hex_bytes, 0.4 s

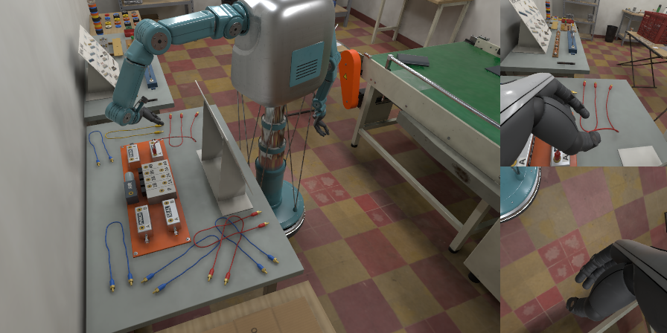R 474 1191 1638, 59 70 -40, -37 67 64, 25, tips 15 27 124, 21 67 125, 4 67 126. L -355 766 1129, 66 68 32, 51 -10 -85, 14, tips 15 -26 124, 15 -67 125, 6 -43 74. Base. Camera 1795, 1 67 75, 100 -2 0

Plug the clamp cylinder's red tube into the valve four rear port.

800800800800800800BC78008008008008008008008008008C47F889E5D07A3A21DBC800800800800800800800800800800800800
